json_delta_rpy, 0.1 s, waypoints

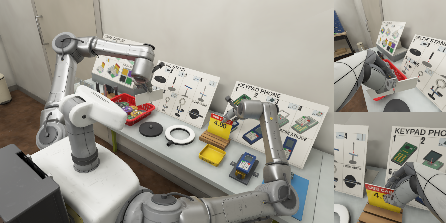R 737 -136 122, 3 54 -84, 100 -3 1, 15, tips 16 35 134, 25 66 135, 7 67 135, -11 43 71. L 564 214 238, 51 -5 -86, -26 -96 -9, 0, tips 17 -42 134, 26 -56 135, 7 -57 135, -11 -47 60. Base. Camera -177 -422 705, 70 49 -52, 60 -80 5

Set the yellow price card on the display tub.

{"right": {"position": {"x": 0.0, "y": 0.8, "z": 0.8}, "grip": 0.06, "thumb": {"thumb_x": 1.0, "thumb_y": 4.9, "thumb_z": 0.0}, "index": {"index_x": 0.0, "index_y": -3.4, "index_z": 0.0}, "middle": {"middle_x": 0.0, "middle_y": -4.9, "middle_z": 0.0}, "ring": {"ring_x": 0.0, "ring_y": 0.2, "ring_z": -0.2}}, "left": {"position": {"x": 1.0, "y": -0.9, "z": -0.4}, "rotation": {"roll": 0.0, "pitch": 0.0, "yaw": -0.2}, "thumb": {"thumb_x": -1.0, "thumb_y": -13.2, "thumb_z": -5.0}, "index": {"index_x": -2.2, "index_y": 6.7, "index_z": -2.6}, "middle": {"middle_x": -1.3, "middle_y": 5.4, "middle_z": -3.8}, "ring": {"ring_x": 0.0, "ring_y": 0.7, "ring_z": 0.3}}, "base": {"forward": 0.2, "left": 0.2, "turn_left": 0.0}}
